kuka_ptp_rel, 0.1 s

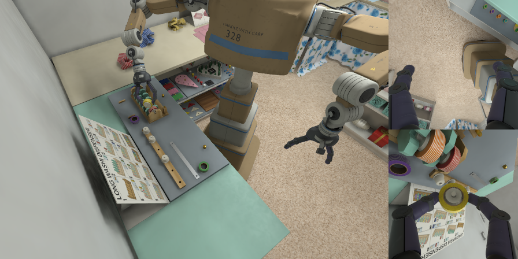R joints 10 78 -31 108 -34 3 2, 397 -365 950, 50 48 -72, -33 88 36, 41, tips 0 -29 145, 0 29 146. L joints 115 44 -128 96 -67 15 -131, 405 371 1009, 0 0 -100, 0 -100 0, 126, tips 0 75 146, 0 -74 147. Torso joints 591. Base. Camera 948 159 1675, -55 -26 -80, -44 90 0

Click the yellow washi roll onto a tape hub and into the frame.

R: PTP_REL {A1 -2.62, A2 3.16, A3 -1.11, A4 -0.41, A5 3.89, A6 2.87, A7 -7.46}
R: GRIP(26.1)
